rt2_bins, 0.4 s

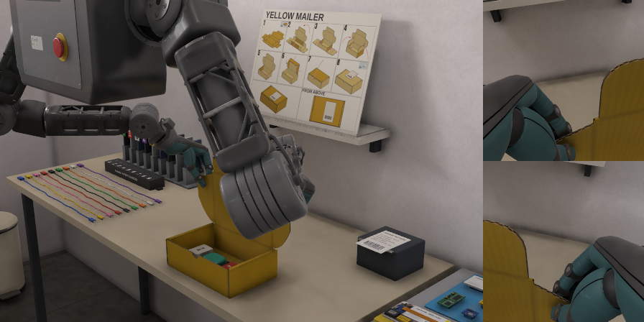R 370 -124 941, 1 45 -89, 100 -3 -1, 0, tips 16 40 124, 25 52 125, 9 52 125, -10 40 61. L 360 152 939, 7 -44 -89, -99 -14 -1, 0, tips 15 -39 124, 22 -50 125, 8 -51 125, -10 -41 60. Base. Camera -525 -1048 1440, 62 73 -29, 76 -65 -1

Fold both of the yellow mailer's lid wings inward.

0 122 129 127 128 128 70 255 128 128 128 128 128 129 128 128 128 128 128 125 121 126 127 128 127 180 255 128 128 128 128 128 128 128 128 128 128 127 126 128 128 128
